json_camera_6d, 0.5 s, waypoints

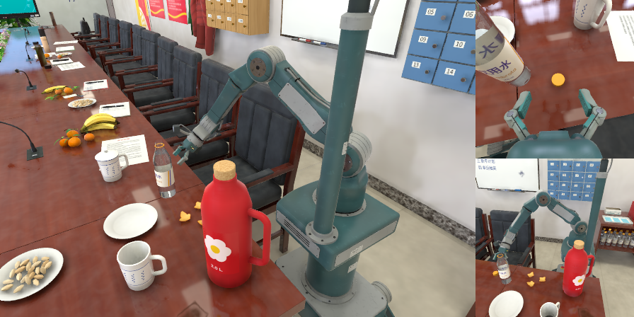R -246 5 1198, -69 71 9, -38 -47 80, 70. Base. Camera 694, -2 -86 -51
{"arm": {"position": [-0.246, 0.005, 1.198], "rotation": [-0.610, -0.519, -0.598, -0.382, -0.469, 0.796], "gripper": 0.070}, "base": [0.000, 0.000, 0.000]}

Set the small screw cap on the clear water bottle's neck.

{"arm": {"position": [-0.281, 0.053, 1.216], "rotation": [-0.612, -0.518, -0.597, -0.383, -0.466, 0.798], "gripper": 0.059}, "base": [0.000, 0.000, 0.000]}
